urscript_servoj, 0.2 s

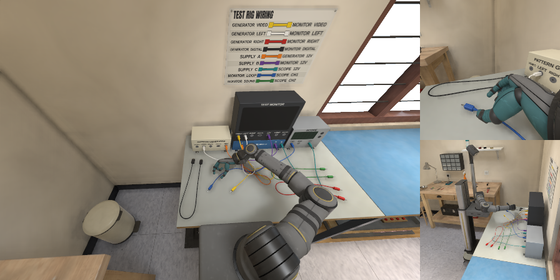R joints 67 97 81 99 -42 64 -21, 415 89 63, -59 44 -68, 60 80 0, 20, tips 13 17 104, 13 62 105, 5 36 62. Torso joints 563. Base. Head -3 45. Camera 21 154 718, 71 -4 -71, -5 -100 0
servoj([1.1626, 1.6941, 1.4179, 1.7249, -0.7255, 1.1224, -0.3703])
rq_move(193)
set_thumb([0.013, 0.017, 0.104])
set_index([0.013, 0.062, 0.105])
set_middle([0.005, 0.036, 0.062])
set_torso([0.563])
set_base([0.000, 0.000, 0.0000])
set_head([-0.0528, 0.7845])

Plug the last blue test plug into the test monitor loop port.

servoj([1.1662, 1.6976, 1.4129, 1.7296, -0.7299, 1.1175, -0.3713])
set_index([0.013, 0.061, 0.105])
set_middle([0.006, 0.036, 0.063])
set_head([-0.0550, 0.7839])
